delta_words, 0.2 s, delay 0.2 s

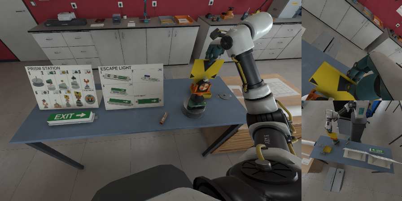R 293 306 534, -4 99 10, -4 -10 99, 0, tips 14 40 124, 23 53 125, 6 52 125, -10 43 55, -22 42 51. Base. Camera 674, 0 75 66, 100 0 0

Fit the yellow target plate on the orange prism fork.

R down 2 near 1t500535480i497484492m498480487r500500500l500500500 B500500500
